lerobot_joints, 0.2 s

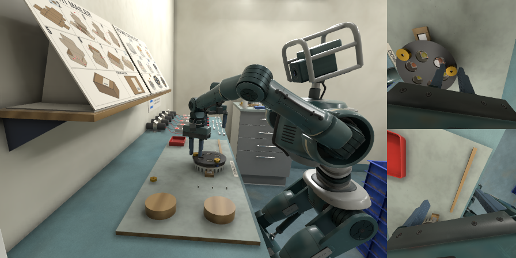R joints 137 56 -125 114 -65 85 110, 396 -259 132, 0 0 -100, -87 -50 0, 110. L joints 122 4 -126 80 -50 69 126, 486 5 74, 1 1 -100, 93 -37 0, 31. Torso joints 250. Base. Camera 455 828 392, 5 -97 -25, -100 -6 3
{"right_j1.pos": 136.6, "right_j2.pos": 55.8, "right_j3.pos": -124.8, "right_j4.pos": 114.2, "right_j5.pos": -65.4, "right_j6.pos": 85.5, "right_j7.pos": 109.7, "right_grip.pos": 100, "left_j1.pos": 121.9, "left_j2.pos": 4.2, "left_j3.pos": -125.6, "left_j4.pos": 80.1, "left_j5.pos": -50.4, "left_j6.pos": 68.7, "left_j7.pos": 125.8, "left_grip.pos": 28, "t1.pos": 250.1, "forward.pos": 0.0, "left.pos": 0.0, "turn_left.pos": 0.0}

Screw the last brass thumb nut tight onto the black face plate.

{"right_j1.pos": 136.6, "right_j2.pos": 55.8, "right_j3.pos": -124.8, "right_j4.pos": 114.3, "right_j5.pos": -65.4, "right_j6.pos": 85.4, "right_j7.pos": 109.7, "right_grip.pos": 100, "left_j1.pos": 124.0, "left_j2.pos": 2.4, "left_j3.pos": -129.0, "left_j4.pos": 79.8, "left_j5.pos": -46.3, "left_j6.pos": 66.9, "left_j7.pos": 146.7, "left_grip.pos": 14, "t1.pos": 250.1, "forward.pos": -0.2, "left.pos": -0.1, "turn_left.pos": 0.0}
